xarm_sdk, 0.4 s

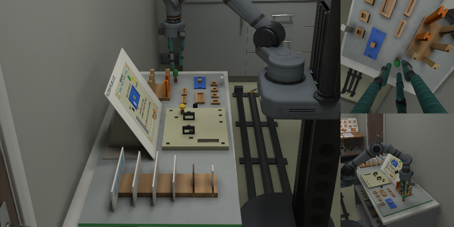R 507 -334 109, 0 0 -100, 33 94 0, 36. Base. Camera 334 1670 958, 9 -87 -48, -100 -8 -4
arm.set_servo_cartesian([506.9, -333.9, 108.6, 179.9, 0.0, 160.5])
arm.set_gripper_position(238)
base.move(0.0, 0.0, 0.0)

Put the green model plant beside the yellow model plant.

arm.set_servo_cartesian([506.7, -334.3, 73.7, 180.0, 0.0, 162.2])
base.move(0.0, -0.2, 0.0)
